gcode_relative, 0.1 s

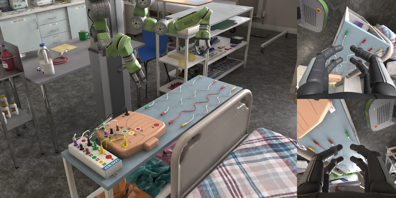R 482 -284 170, 14 31 -94, -91 42 0, 17, tips 18 -17 146, 18 17 146, -18 17 147, -18 -16 146. L 482 290 170, 14 -31 -94, 90 43 -1, 17, tips 18 16 147, 18 -17 147, -18 -17 146, -18 17 147. Base. Camera 1513 -1298 855, -61 63 -48, 73 68 -3

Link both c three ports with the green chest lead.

T1 G91 G1 X0.1 Y1.6 Z-3.1 A-2.5 B0.5 C0.5 S20.2
T1 M100 (thumb) 0.0 -2.9 0.0
T1 M100 (index) 0.0 2.6 0.3
T1 M100 (middle) 0.0 3.1 0.8
T1 M100 (ring) 0.0 -2.9 0.0
T2 G91 G1 X-0.1 Y0.4 Z-0.1 A0.0 B0.0 C0.0 S16.5
